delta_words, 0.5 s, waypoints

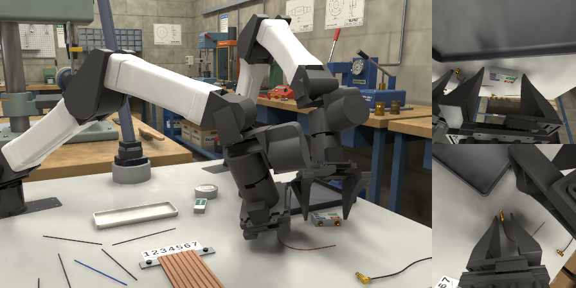R 116 290 655, 37 89 25, 91 -30 -28, 26. L 210 293 697, 2 90 -44, 100 0 4, 74. Camera 308, 0 21 98, 100 1 0

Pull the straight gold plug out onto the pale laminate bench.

R left 8 up 1 near 2 tipleft 2 open 1 L left 1 up 9 away 2 tipaway 0
